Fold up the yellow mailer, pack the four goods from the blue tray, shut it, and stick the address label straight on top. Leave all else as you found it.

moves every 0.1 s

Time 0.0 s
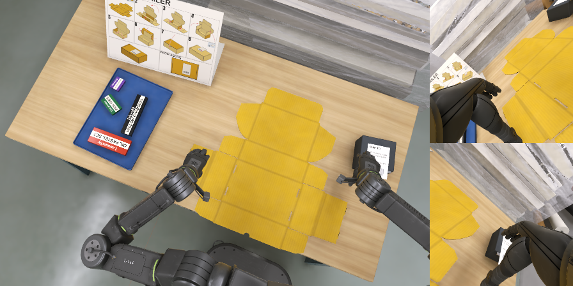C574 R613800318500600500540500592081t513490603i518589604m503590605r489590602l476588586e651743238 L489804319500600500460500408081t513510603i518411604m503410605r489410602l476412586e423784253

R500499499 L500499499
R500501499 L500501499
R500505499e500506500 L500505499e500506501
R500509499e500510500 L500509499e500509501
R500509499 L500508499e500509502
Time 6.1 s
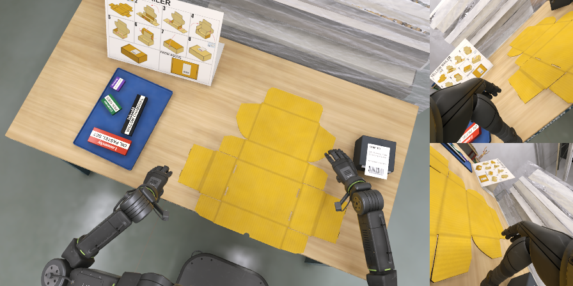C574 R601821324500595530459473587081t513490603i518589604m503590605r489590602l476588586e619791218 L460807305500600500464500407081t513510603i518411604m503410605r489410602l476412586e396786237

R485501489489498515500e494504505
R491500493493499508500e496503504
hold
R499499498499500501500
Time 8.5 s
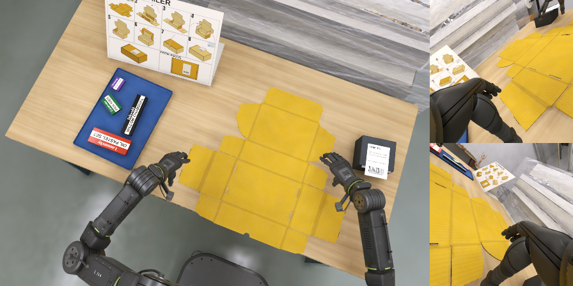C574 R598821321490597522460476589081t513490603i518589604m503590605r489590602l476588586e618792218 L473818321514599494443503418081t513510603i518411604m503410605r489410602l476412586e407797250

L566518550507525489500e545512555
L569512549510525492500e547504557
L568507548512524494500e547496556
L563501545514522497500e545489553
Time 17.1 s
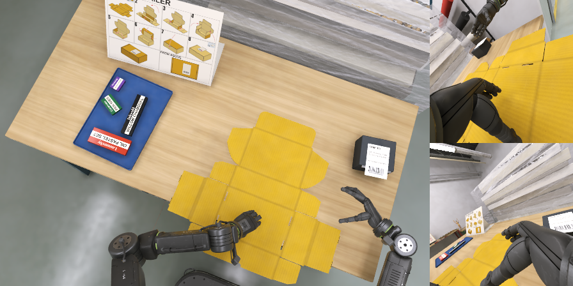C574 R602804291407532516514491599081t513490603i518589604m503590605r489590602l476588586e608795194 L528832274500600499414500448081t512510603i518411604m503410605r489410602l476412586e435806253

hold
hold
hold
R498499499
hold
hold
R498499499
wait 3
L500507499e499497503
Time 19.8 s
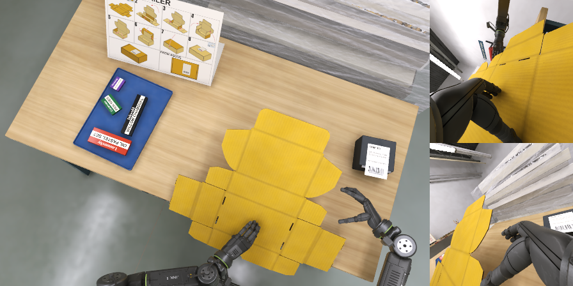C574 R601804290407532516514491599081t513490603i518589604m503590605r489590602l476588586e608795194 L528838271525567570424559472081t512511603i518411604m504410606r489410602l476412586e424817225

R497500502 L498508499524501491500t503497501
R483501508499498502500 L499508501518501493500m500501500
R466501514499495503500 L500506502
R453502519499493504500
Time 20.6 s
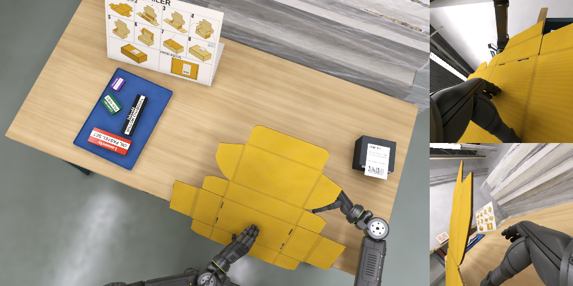C574 R578804299403525504502494600081t513490603i518589604m503590605r489590602l476588586e601798202 L527839270530550581429568484081t511510603i518411604m502408605r489410602l476412586e424819218

R449501520499492504500 Lm502505501
R461496509499494503500
R475490497 L501503505499500501500t506497501m502506501
R489490493 L502503506494500502500t506497501
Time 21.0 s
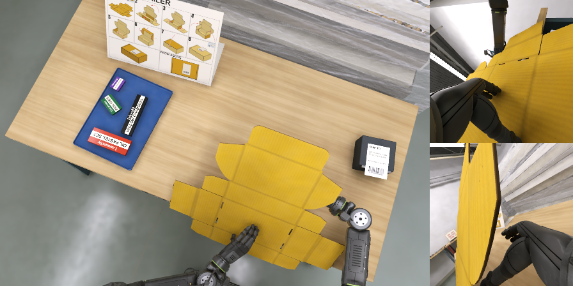C574 R566803301403522497496495600081t513490603i518589604m503590605r489590602l476588586e596799208 L527839270530551581428568484081t512510603i518411604m503408604r489410602l476412586e424819218

R497494495 L502502508488500504500t506496502m502507502
R500499500 L502502508484500506500t506495502m502508502
R500502502 L502502509481500507500t506494502m503508502
R500506504499499498500t503497499 L503502508480500508500m502509502
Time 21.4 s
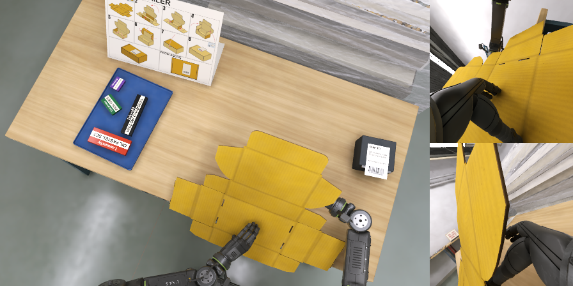C574 R566802301403522497496495600081t508494604i518589604m503590605r489590602l476588586e596799206 L527839271527564571425561474081t515509604i518411604m504408604r489410602l476412586e424818220

R500509504498499495500t505495499 L503503508479500508500m502509503
R500513506497498492500t507493498 L502504508479500509500t502497500
R499515507496498490500t508491498 L502505508478500510500m502508504
R499516507496498489500t508490497 L502506507478499510500t500499499
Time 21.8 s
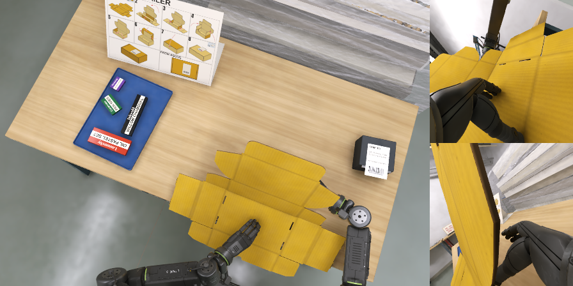C574 R566806303405530494493498600081t508494604i518589604m503590605r489590602l476588586e596797209 L528838272523579556421549464081t517508603i518411604m504410604r489410602l476412586e424816228

R500517506496498489500t508490497 L502506507478499510500
R500518505496497487500t509490497 L501506506478499510500m501508504
R500519505495496486500t510490497 L501506506478500510500
R499519505495495485500t510490496 L501507506479500510500t498499501
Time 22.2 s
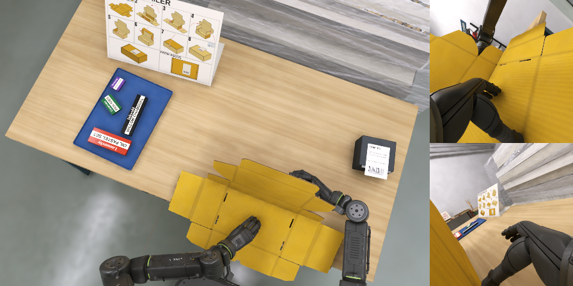C574 R566813304410543489490503599081t513491604i518589604m503590605r489590602l476588586e596794213 L528838272516591538417533455081t517508603i518411604m504410606r489410602l476412586e427814237

R498521504494495484500t509490496 L501507506479500510500t497498501e513489528
R497522502494494483500 L501508506479500510500t496498500e514489528
R497523501494494483500 L500508505478500510500e514486530
R496525499494493482500t503494498 L500508505477500511500t495497500e515486528
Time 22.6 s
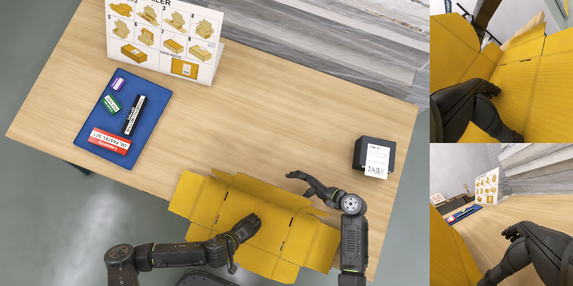C574 R565820305420557481484512598081t517487602i518589604m503590605r489590602l476588586e594790217 L529838273508598517415516449081t516509603i518411604m504411606r489410602l476412586e431810245

R495524497495493481500t502495498 L500508504478500510500e515488524
R491517491500490481500 L499508503483500508500t494497500m501507501
R488508485506488481500t500497499
R485501480511486482500 Lt493497500
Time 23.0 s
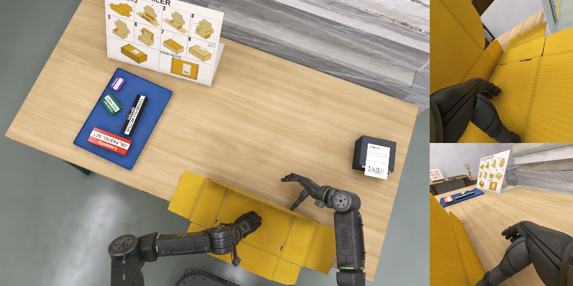C574 R563826302436572473477515596081t519485602i518589604m503590605r489590602l476588586e594789218 L529838274502600501415502448081t512507602i518411604m505411605r489410602l476412586e434807252

R484500478513485483500t498499500 Lt499501501m500506502
R486501480512486485500t496501500e513503486
R488503484509488487500t495501500 Lm499507502
R490504487508489489500t495501500 Lt501500500
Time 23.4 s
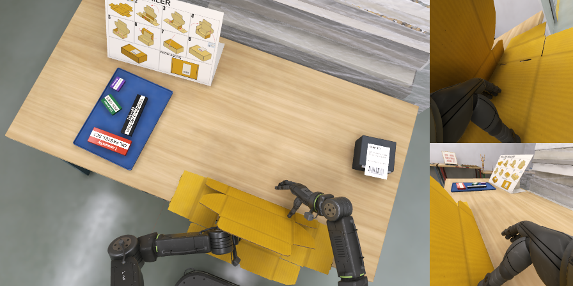C574 R559826296453585475464508593081t515487602i518589604m503590605r489590602l476588586e599790213 L529838274502600501415502448081t511507604i518411604m504411605r489410602l476412586e434807252

R491505488507490490500t495501500
R491506488507490490500t496501500 Lt502500500
R491507488507491490500t497502500 Lt502500500m499506502
R494507491505493493500t497502500
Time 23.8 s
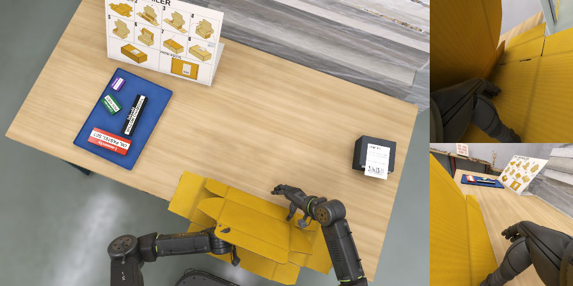C574 R557828293466591477455506589081t512489602i518589604m503590605r489590602l476588586e600791211 L529838274502600501415502448081t511507603i518411604m504410605r489410602l476412586e434807252

Rt497502500 Lt502499500
Rt499502501 Lt503499500
R499504498t499503501
Rt500504501
Lt503500500m498507502
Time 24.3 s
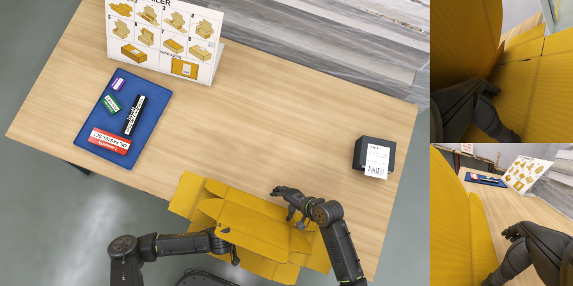C574 R557828292469592477453506588081t511490603i518589604m503590605r489590602l476588586e600790211 L528838273502600501415502448081t512507603i518411604m504410605r489410602l476412586e434807252

Rt501504501 Lt504500500
Rt501504501
Rt501504501
hold
Rt501504501
Rt502504501
Rt502503500
Rt502502500
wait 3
Rt502502500
R500503500500502502500t503502500
R503500505497506506500
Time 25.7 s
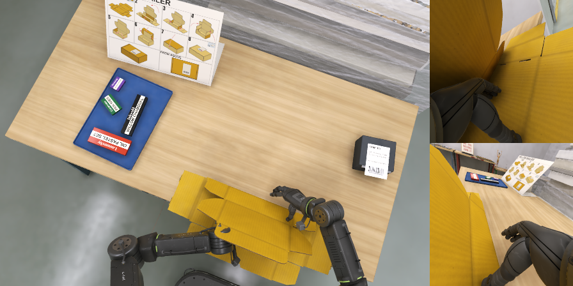C574 R557828292469592477453506588081t512492603i518589604m503590605r489590602l476588586e601791211 L529838273502600501414502448081t513508603i518411604m504410605r489410602l476412586e434807252

R508498511494511511500
R511496516491514515500
R513495518490516517500
R514495520490516517500
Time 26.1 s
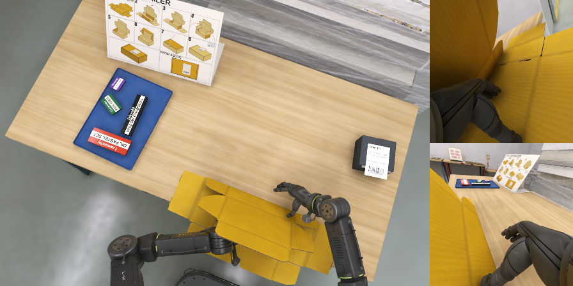C574 R559827296454585474463509593081t514493603i518589604m503590605r489590602l476588586e599790213 L529838273502600501414502448081t513508603i518411604m504410605r489410602l476412586e434807252

R516496521491516517500
R519495524494517517500
R522494525499517517500
R530492523505516515500 Lt502499500
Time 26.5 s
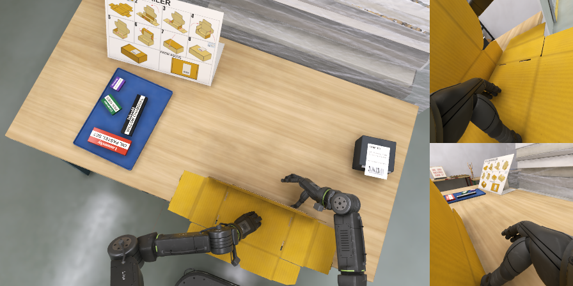C574 R564825303434572477478510597081t515494603i518589604m503590605r489590602l476588586e595789217 L529838273502600501414502448081t514508603i518411604m504410605r489410602l476412586e434807252

R539490516509515511500t499499500
R550489501509511504500t498497501 Lm498507501
R558489486507507497500t498496501
R563489475504504492500t499497500
